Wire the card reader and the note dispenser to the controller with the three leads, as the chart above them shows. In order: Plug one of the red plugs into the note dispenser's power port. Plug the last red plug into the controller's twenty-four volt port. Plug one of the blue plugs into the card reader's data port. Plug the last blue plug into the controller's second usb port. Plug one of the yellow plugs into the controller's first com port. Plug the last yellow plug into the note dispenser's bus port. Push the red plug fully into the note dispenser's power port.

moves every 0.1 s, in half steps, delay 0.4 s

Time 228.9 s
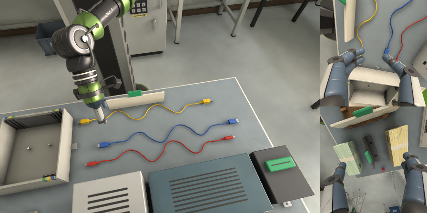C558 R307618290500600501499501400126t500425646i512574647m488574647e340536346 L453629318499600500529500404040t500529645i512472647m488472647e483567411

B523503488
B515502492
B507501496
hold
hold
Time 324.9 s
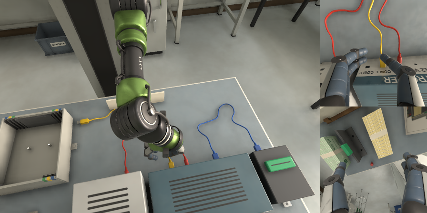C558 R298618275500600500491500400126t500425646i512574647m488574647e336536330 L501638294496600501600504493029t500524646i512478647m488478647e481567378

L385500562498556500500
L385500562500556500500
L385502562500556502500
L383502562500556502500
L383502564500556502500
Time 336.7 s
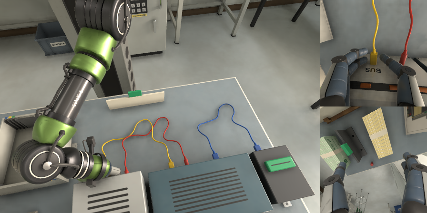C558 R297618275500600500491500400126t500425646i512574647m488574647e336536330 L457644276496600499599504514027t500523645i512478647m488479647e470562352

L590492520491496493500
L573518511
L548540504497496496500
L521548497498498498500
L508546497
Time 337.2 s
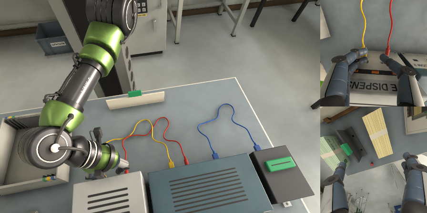C558 R297618275500600500491500400126t500425646i512574647m488574647e336536330 L469636279499600495599501516027t500523645i512478647m488479647e475565362

L502528498
hold
hold
hold
L502500502
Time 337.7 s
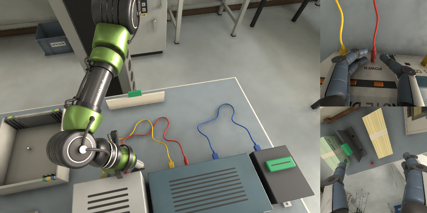C558 R298618275500600500491500400126t500425646i512574647m488574647e336536330 L475644279501600494599500517027t500523645i512478647m488479647e476565361

hold
hold
hold
hold
Lt500496501i500505500m500505500
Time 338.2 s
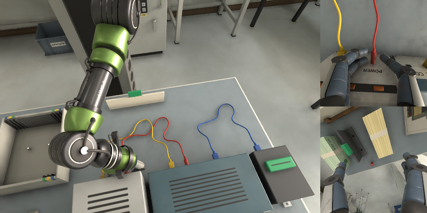C558 R298618275500600500491500400126t500425646i512574647m488574647e336536330 L475645279501600494599500517027t500523645i512478647m488479647e476565361

hold
Lt500496500i500505500m500505500
Lt500494500i500506500m500506500
Lt500494500i500505500m500505500
Lt500495500i500506500m500506500
Lt500494500i500506500m500506500
Lt500499499i500501499m500501499
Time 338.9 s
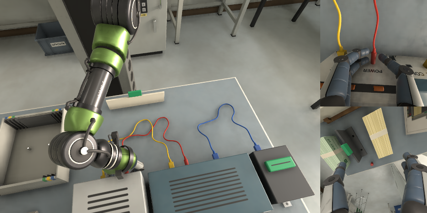C558 R298618275500600500491500400126t500425646i512574647m488574647e336536330 L475645279501600494599500517018t500519646i512483647m488484647e476565361

Lt500491496i500506497m500507497
Lt500484492i500512494m500512494
Lt500479489i500516493m500517492
L502498502
Li500516493
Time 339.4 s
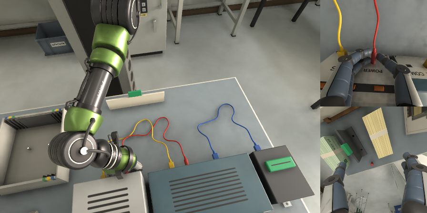C558 R297618275500600500491500400126t500425646i512574647m488574647e336536330 L475645279501600494599500517009t500514646i512488647m488488647e476565361

Lt500481491
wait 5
L502496502
hold
hold
hold
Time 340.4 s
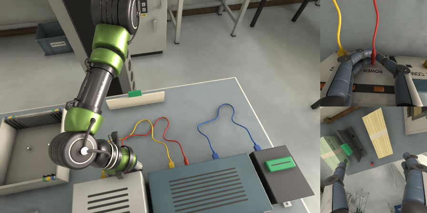C558 R297618275500600500491500400126t500425646i512574647m488574647e336536330 L475645279501600494599500517006t500512644i512488646m488488646e476565361

L504498499
L505498495
L505496491
L504496488
L504496486
hold
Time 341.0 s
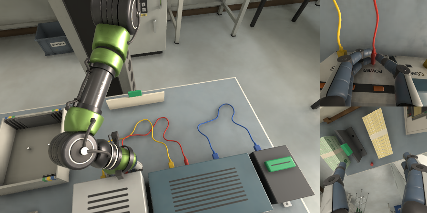C558 R297618275500600500491500400126t500425646i512574647m488574647e336536330 L475645279501600494599500517006t500511644i512488646m488488647e476565361

hold
hold
hold
L503496494
L502496498
L502496502t500482492m500518492
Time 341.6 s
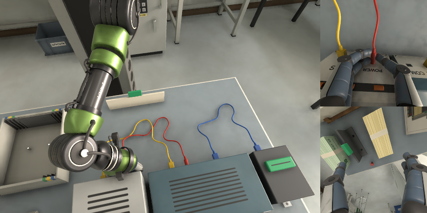C558 R297618276500600500491500400126t500425646i512574647m488574647e336536330 L475645279501600495599500517006t500511644i512488646m488488646e475565359

L501496504
hold
hold
hold
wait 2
Lt500486494i500512495m500514494
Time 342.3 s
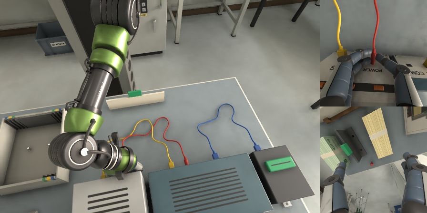C558 R298618275500600500491500400126t500425646i512574647m488574647e336536330 L475645279501600494599500517006t500512645i512488646m488488647e476565361

Lt500495498i500504498m500505498
Lt500501500i500499500m500499500
Lt500502500i500498500m500498500
Lt500503500i500497500m500497500
Lt500504500i500496500m500496500
Lt500507500i500494500m500494500
hold
L502500502
hold
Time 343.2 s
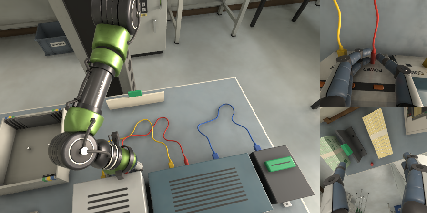C558 R298618275500600500491500400126t500425646i512574647m488574647e336536330 L475645279501600494599500517012t500515645i512485646m488485647e476565361

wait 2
L501496504
L500482512
L497468526
L491458553
L486452579498502500500
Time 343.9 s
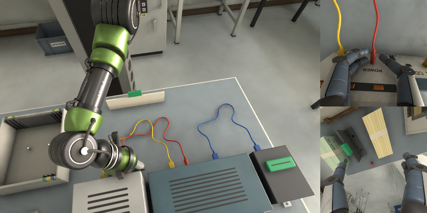C558 R297618275500600500491500400126t500425646i512574647m488574647e336536330 L475645279501600494599500517024t500521645i512480647m488480647e476565361

L484440595498502502500
L486424595498502502500
L487418589498502502500
L485422583
L487446571
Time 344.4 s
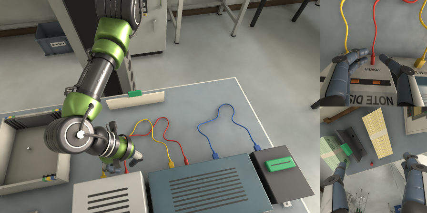C558 R297618275500600500491500400126t500425646i512574647m488574647e336536330 L473637288501600493599500516024t500521645i512480647m488479647e478567375

L491468557
L495488536500500500500
hold
hold
L502500502
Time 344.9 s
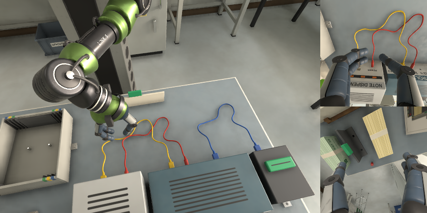C558 R298618276500600500491500400126t500425646i512574647m488574647e336536330 L470622306500600491599501515024t500521645i512480647m488479647e484567390

hold
hold
hold
L502500502
hold
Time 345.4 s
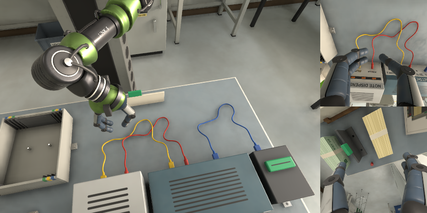C558 R298618275500600500491500400126t500425646i512574647m488574647e336536330 L469621309500600491599501515024t500521645i512480647m488479647e485567392

hold
L502500502
hold
hold
hold
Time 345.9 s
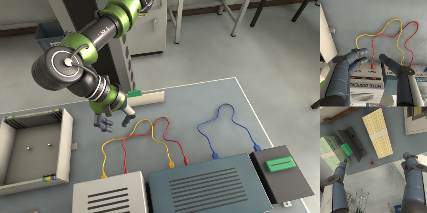C558 R298618275500600500491500400126t500425646i512574647m488574647e336536330 L469621309500600491599501515024t500521645i512480647m488479647e485567392

done
